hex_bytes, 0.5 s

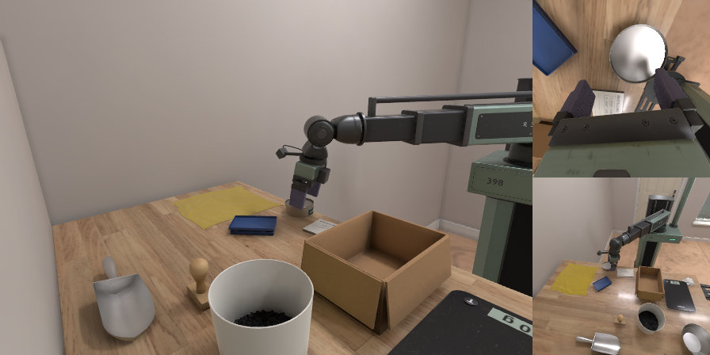R 94 274 740, -18 98 10, 50 0 87, 93. Base. Camera 336, -1 28 96, 100 4 0

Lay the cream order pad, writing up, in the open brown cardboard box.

51B5EF79F7C4517AD801F800800800
